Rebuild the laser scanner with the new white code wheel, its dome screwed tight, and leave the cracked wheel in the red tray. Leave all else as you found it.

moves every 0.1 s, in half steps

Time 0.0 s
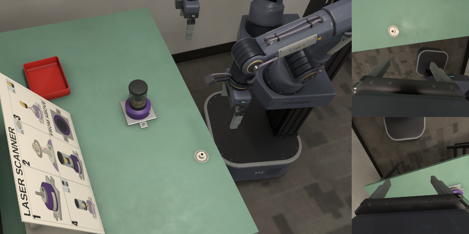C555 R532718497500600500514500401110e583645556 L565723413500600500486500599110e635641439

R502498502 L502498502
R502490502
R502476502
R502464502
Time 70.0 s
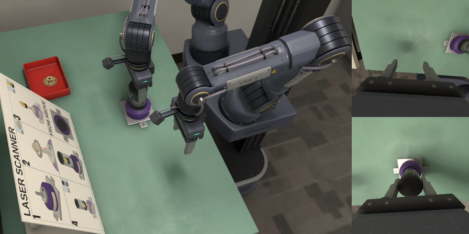C555 R495731432500600500461500592057e503657509 L529716381499600500464500593070e601641407

R499498506500506500500
R499498506500524500500
R499498506500548500500
R499498506500576500500
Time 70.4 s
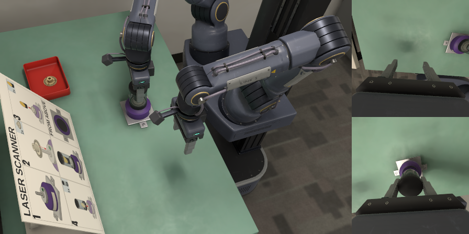C555 R495731432500600500482500598057e504656508 L529716381500600500464500593070e601641407

R499498506500598500500
R499498506500610500500
R499498506500612500500
R499498506500612500500
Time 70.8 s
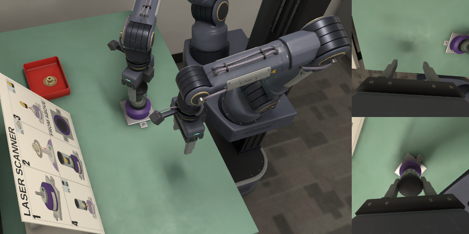C555 R495731432500600500545500589057e509653507 L529716381500600500464500593070e601641407

R499498506500612500500
R499498506500610500500
R499498506502608500500
R499498506502610500500
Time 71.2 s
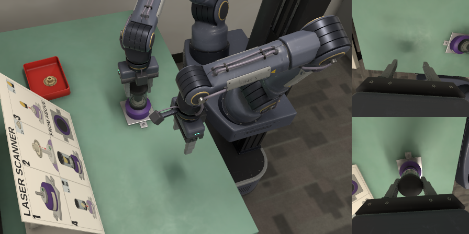C555 R496731432500600500595500532057e514650505 L529716381500600500464500593070e601641407

R499498506502610500500
R499498506500610500500
R497498506500608500500
R497498506500610500500
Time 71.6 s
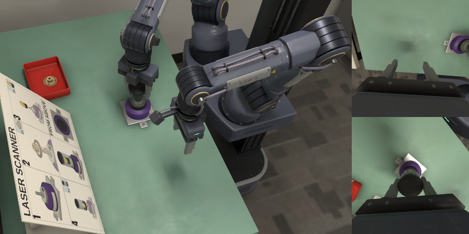C555 R496731432500600500586500450057e519648503 L529716381500600500464500593070e601641407

R497498506500610500500
R497498506500612500500
R497498506500612500500
R497498506500612500500
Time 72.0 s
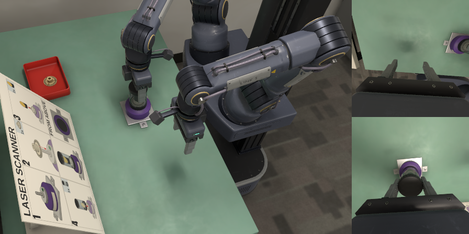C555 R496731432500600500527500404057e525647500 L529716381500600500464500593070e601641407

R497498506500610500500
R497498506500612500500
R497498506500610500500
R497498506500602500500
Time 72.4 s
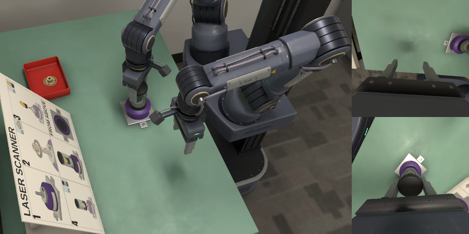C555 R496732432500600499453500412057e530646497 L529716381500600500464500593070e601641407

R497498506502588500500
R497496506502574500500
R497496506502560500500
R497496506502548500500
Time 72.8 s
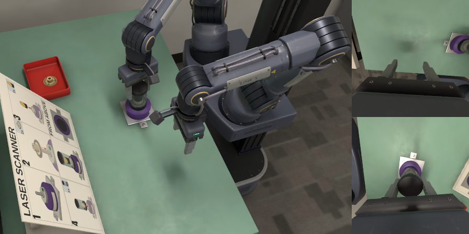C555 R496732432500600500418500443057e534645495 L529716381500600500464500593070e601641407

R497496506502534500500
R497496506500520500500
R499496506500512500500
hold
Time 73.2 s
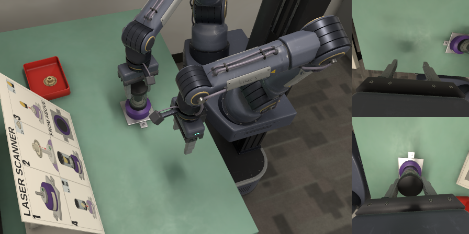C555 R495732432500600500413500451057e535645494 L529716381500600500464500593070e601641407

hold
R500496504500506500515
hold
hold
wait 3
